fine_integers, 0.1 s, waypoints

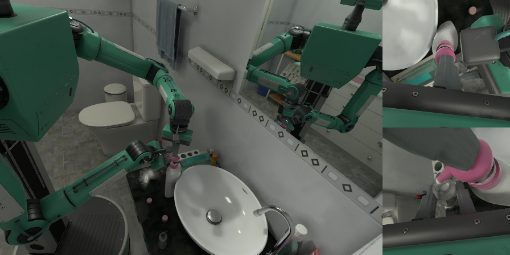R 486 101 181, 52 57 -63, 34 -82 -46, 30. L 513 48 257, -2 -7 -100, -97 26 0, 0. Base. Camera 487 -559 852, 10 80 -60, 99 -3 13
48648,10090,18139,-24044,-2304,-8521,2998,51257,4834,25676,18728,-24486,682,0,0,0,0

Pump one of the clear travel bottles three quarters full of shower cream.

48761,10092,18106,-24047,-2301,-8509,2428,51263,5034,23676,18876,-24327,625,0,-3,-20,3
